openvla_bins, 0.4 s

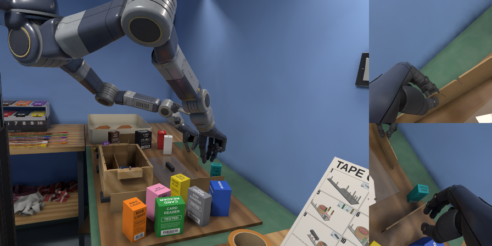R 79 121 853, -7 97 22, 63 -13 76, 15, tips 16 32 125, 24 62 125, 6 62 126, -10 40 66, -21 39 59. L 28 129 1220, -1 97 24, -97 5 -25, 0, tips 15 -38 125, 24 -53 127, 6 -53 126, -10 -40 66, -21 -39 60. Base. Camera 462, 8 -97 -22

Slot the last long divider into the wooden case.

128 128 128 128 128 128 40 128 128 128 128 128 128 128 128 128 128 128 128 128 128 128 131 74 115 128 131 129 0 129 118 123 127 132 126 128 132 125 128 128 125 128 128 125 128 128 128
